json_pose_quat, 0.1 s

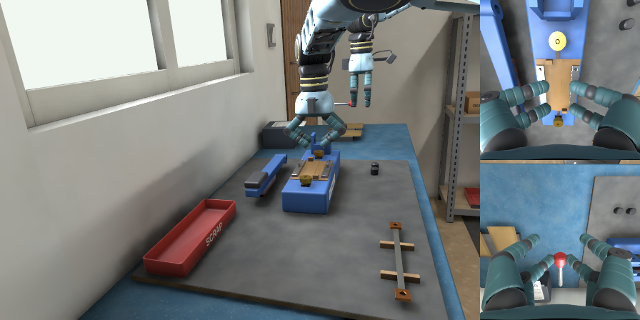R 483 -162 164, 0 0 -100, -24 97 0, 57, tips 19 -37 131, 19 37 131, -19 16 131, -19 -16 131. L 496 152 106, 0 1 -100, -97 -23 -1, 23, tips 19 19 109, 19 -21 109, -19 -20 109, -19 21 109. Base. Camera 195 865 336, 56 -77 -30, -82 -56 -10
{"right": {"position": [0.483, -0.162, 0.164], "rotation": [0.000, -0.121, 0.993, 0.001], "gripper": 0.057, "thumb": [0.019, -0.037, 0.131], "index": [0.019, 0.037, 0.131], "middle": [-0.019, 0.016, 0.131], "ring": [-0.019, -0.016, 0.131]}, "left": {"position": [0.496, 0.152, 0.106], "rotation": [0.004, -0.785, 0.620, 0.001], "gripper": 0.023, "thumb": [0.019, 0.019, 0.109], "index": [0.019, -0.021, 0.109], "middle": [-0.019, -0.020, 0.109], "ring": [-0.019, 0.021, 0.109]}, "base": [0.000, 0.000, 0.000]}

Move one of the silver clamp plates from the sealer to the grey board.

{"right": {"position": [0.483, -0.162, 0.165], "gripper": 0.058, "middle": [-0.019, -0.001, 0.124], "ring": [-0.019, 0.001, 0.124]}, "left": {"position": [0.510, 0.166, 0.103], "gripper": 0.022, "thumb": [0.019, 0.019, 0.108], "index": [0.019, -0.020, 0.109], "ring": [-0.019, 0.020, 0.109]}}
